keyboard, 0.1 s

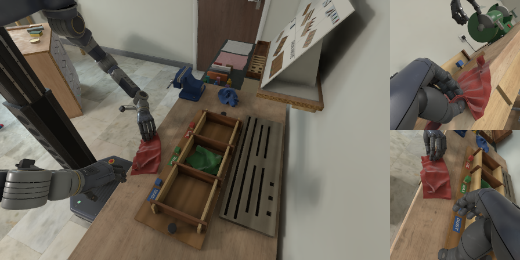R -268 552 270, 0 100 0, 51 0 86, 69, tips 15 5 124, 21 89 125, 4 89 125, -13 90 122, -27 88 109. L -229 706 592, 21 70 -68, -21 71 67, 6, tips 16 -35 124, 21 -56 126, 4 -57 126, -12 -56 122, -28 -58 109. Base. Camera 720, 1 74 68, 100 -1 0

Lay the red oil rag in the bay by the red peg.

L> w1 x6 thumb -1 -2 0 index 0 2 0 middle 0 1 0 ring 0 1 -1 little 1 1 0
